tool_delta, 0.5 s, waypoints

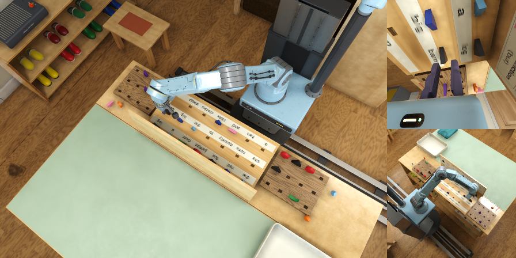R -217 1260 602, -2 100 -4, -56 -4 -82, 22. Base. Camera 1342, -6 93 37, 100 6 0

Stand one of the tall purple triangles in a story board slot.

R321443506506500500500 B500500500
